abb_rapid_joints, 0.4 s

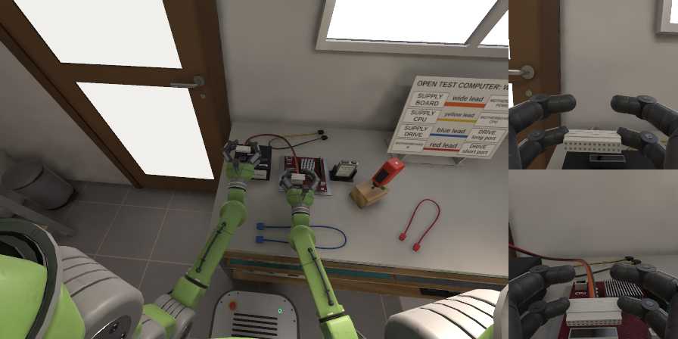R joints -18 -13 -4 103 72 22 7, 568 -121 945, 100 -1 0, -1 -100 0, 31, tips 18 -23 130, 18 23 130, -18 31 132, -18 -32 132. L joints -21 -13 9 99 70 24 5, 606 91 1039, 98 -1 17, -1 -100 0, 31, tips 18 23 131, 18 -24 130, -18 -32 132, -18 31 132. Torso joints 750. Base. Camera 105 7 1587, 58 5 -81, 9 -100 0
T_ROB_R: MoveAbsJ [-18.2,-13.5,-3.6,103.2,72.4,22.0,7.4], vmax, fine, tool0;
T_ROB_R: g_MoveTo 30.8;
T_ROB_R: Set_thumb [18.4,-23.5,130.2];
T_ROB_R: Set_index [18.4,23.3,130.4];
T_ROB_R: Set_middle [-18.4,31.4,132.0];
T_ROB_R: Set_ring [-18.4,-31.5,131.9];
T_ROB_L: MoveAbsJ [-20.8,-12.5,9.1,99.1,70.3,24.0,4.9], vmax, fine, tool0;
T_ROB_L: g_MoveTo 30.9;
T_ROB_L: Set_thumb [18.4,23.3,130.9];
T_ROB_L: Set_index [18.4,-23.7,130.2];
T_ROB_L: Set_middle [-18.4,-31.6,132.2];
T_ROB_L: Set_ring [-18.4,31.3,131.8];
Set_torso [749.9];
Set_base [0.0,0.0,0.0];

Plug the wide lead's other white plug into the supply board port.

T_ROB_R: MoveAbsJ [-18.3,-13.5,-3.6,103.2,72.3,22.1,7.4], vmax, fine, tool0;
T_ROB_R: Set_index [18.4,23.6,130.3];
T_ROB_R: Set_middle [-18.4,-3.0,113.3];
T_ROB_R: Set_ring [-18.4,3.3,112.3];
T_ROB_L: MoveAbsJ [-20.8,-12.5,9.1,99.1,70.2,24.1,4.9], vmax, fine, tool0;
T_ROB_L: g_MoveTo 31.0;
T_ROB_L: Set_thumb [18.4,23.6,131.3];
T_ROB_L: Set_index [18.4,-23.6,130.3];
T_ROB_L: Set_middle [-18.4,3.5,113.3];
T_ROB_L: Set_ring [-18.4,-3.5,113.2];
